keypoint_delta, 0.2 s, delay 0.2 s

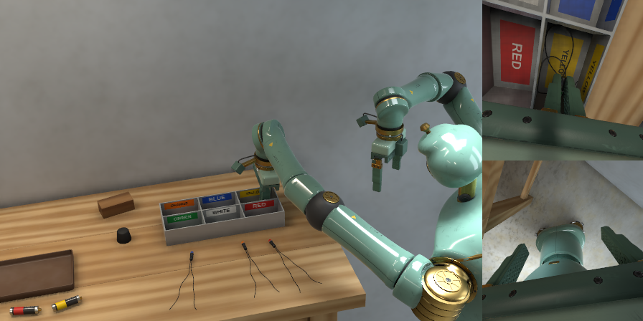R 322 1067 1639, 0 100 0, 55 0 84, 110. L 1 1151 1670, -9 99 7, -20 -8 98, 7. Camera 1174, -3 52 85, 100 5 0

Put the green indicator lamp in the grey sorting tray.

R500500500 L500502500501500492498499505
